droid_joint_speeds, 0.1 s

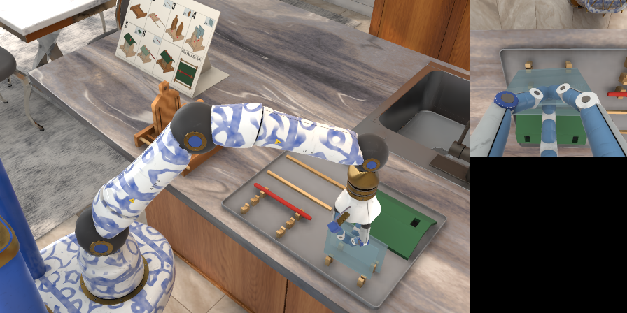R joints 40 34 -11 72 6 74 -111, 427 -399 1048, 0 -2 -100, 50 86 -2, 0, tips 0 -7 145, 6 2 145, -8 5 147. Torso joints 529. Base. Camera -276 -690 1941, 55 50 -67, 67 -74 0

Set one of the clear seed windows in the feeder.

[-0.03, -0.12, 0.00, -0.10, -0.03, 0.22, 0.04, 0.77, 0.000, 0.000, 0.000, 0.000, 0.000, 0.000, 0.000, 0.000, 0.000, 0.001, 0.000, 0.000, 0.00]
